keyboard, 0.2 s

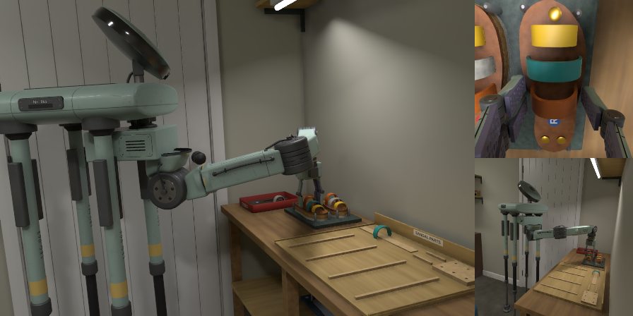R 248 391 1446, 1 100 1, -95 1 -31, 61. Base. Camera 1259, -1 15 99, 100 6 0

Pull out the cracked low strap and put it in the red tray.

> d6 r32
